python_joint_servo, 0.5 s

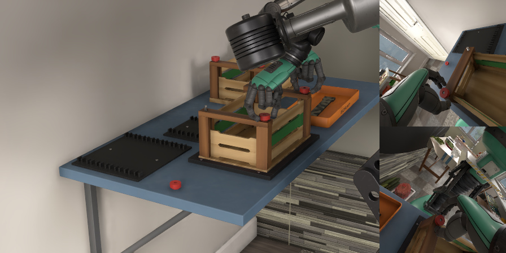R joints 88 35 -109 92 118 -90 -126, 350 -129 157, -1 1 -100, -100 2 1, 36, tips 15 21 124, 24 73 125, 7 72 125, -10 41 66, -22 39 59. L joints 69 35 -96 123 42 -115 143, 353 118 156, 1 -1 -100, -54 -84 0, 36, tips 15 -21 125, 23 -72 125, 7 -72 125, -10 -40 66, -21 -39 59. Torso joints 353. Base. Camera -284 1435 667, 51 -79 -35, -84 -54 -3
right.servo_j([1.542, 0.603, -1.907, 1.612, 2.063, -1.567, -2.202])
right.gripper.move(0.036)
right.move_thumb(0.015, 0.021, 0.124)
right.move_index(0.024, 0.073, 0.125)
right.move_middle(0.007, 0.072, 0.125)
right.move_ring(-0.010, 0.041, 0.066)
right.move_little(-0.022, 0.039, 0.059)
left.servo_j([1.203, 0.617, -1.669, 2.149, 0.731, -2.007, 2.500])
left.gripper.move(0.036)
left.move_thumb(0.015, -0.021, 0.125)
left.move_index(0.023, -0.072, 0.125)
left.move_middle(0.007, -0.072, 0.125)
left.move_ring(-0.010, -0.040, 0.066)
left.move_little(-0.021, -0.039, 0.059)
torso.move(0.353)
base.move(0.000, 0.000, 0.000)

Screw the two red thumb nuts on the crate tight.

right.servo_j([1.545, 0.594, -1.914, 1.610, 2.050, -1.577, -2.216])
right.move_little(-0.021, 0.039, 0.059)
left.servo_j([1.209, 0.604, -1.672, 2.127, 0.761, -2.015, 2.526])
left.move_little(-0.021, -0.039, 0.060)
